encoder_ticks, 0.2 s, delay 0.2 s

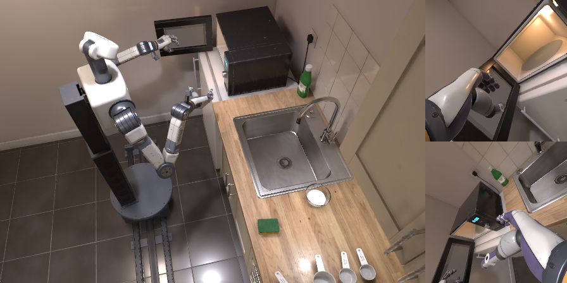R joints 12 18 -2 142 -144 77 -80, 486 -117 243, 39 91 -16, 85 -42 -31, 96, tips 15 -12 123, 21 106 124, 4 106 125, -13 107 122, -28 104 102. L joints -9 47 9 123 10 -44 32, 552 414 124, 62 18 -76, -78 -1 -63, 36, tips 15 -21 124, 21 -73 125, 4 -72 125, -12 -73 122, -27 -75 109. Torso joints 748. Base. Camera 12 -1254 1497, 24 53 -82, 89 -46 -3
2183,2255,2029,3669,410,2926,1133,96,15,-12,123,21,106,124,4,106,125,-13,107,122,-28,104,102,1950,2588,2156,3450,2162,1552,2417,36,15,-21,124,21,-73,125,4,-72,125,-12,-73,122,-27,-75,109,748,0,0,2048

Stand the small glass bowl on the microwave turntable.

2180,2258,2035,3670,416,2924,1131,96,15,-12,123,21,106,124,4,106,125,-13,107,122,-28,104,102,1951,2587,2155,3455,2161,1548,2417,37,15,-21,124,21,-72,125,4,-72,125,-12,-73,122,-27,-75,109,748,-8,-29,2008
